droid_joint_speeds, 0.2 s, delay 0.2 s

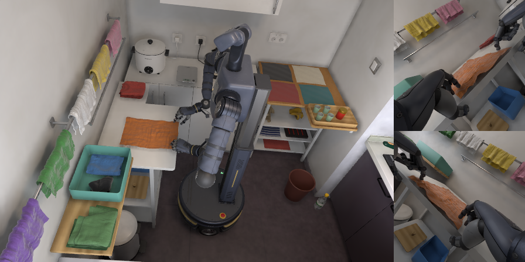R joints 20 56 -102 113 -77 -58 120, 312 -148 7, 52 25 -82, 74 36 57, 31, tips 15 15 125, 15 79 125, 6 44 74, -10 40 66, -21 39 60. L joints 18 46 -101 113 -70 -64 109, 309 81 10, 53 -24 -82, -75 33 -58, 31, tips 15 -15 124, 15 -78 125, 6 -43 74, -10 -40 66, -22 -39 59. Torso joints 849. Base. Camera 253 1202 1370, -4 -69 -73, -99 -5 9

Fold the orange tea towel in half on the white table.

[-0.01, -0.06, 0.01, -0.10, -0.02, 0.01, 0.05, 0.68, 0.000, 0.000, 0.000, 0.000, 0.000, 0.000, 0.000, 0.000, 0.000, 0.000, 0.000, 0.000, 0.000, 0.000, 0.000, -0.02, -0.03, 0.00, -0.09, -0.04, 0.01, 0.06, 0.68, 0.000, 0.000, 0.000, 0.000, 0.000, 0.000, 0.000, 0.000, 0.000, 0.000, 0.000, 0.000, 0.000, 0.000, 0.000, 0.000, 0.000, 0.000, 0.00]
